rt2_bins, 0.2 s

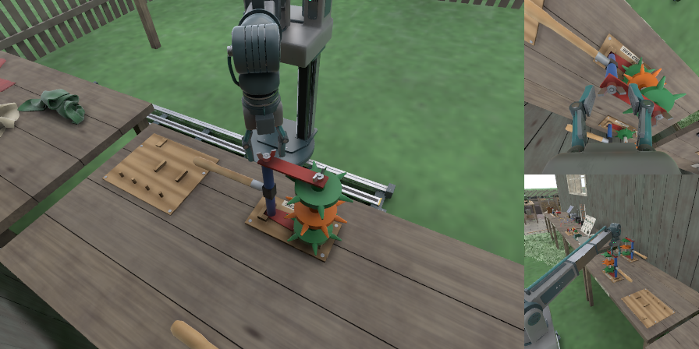R 759 402 1022, 0 0 -100, -61 79 0, 55. Base. Camera 1124 645 1465, -53 -38 -76, -51 86 -7

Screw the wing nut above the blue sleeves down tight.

0 128 128 128 128 128 128 159 128 128 128
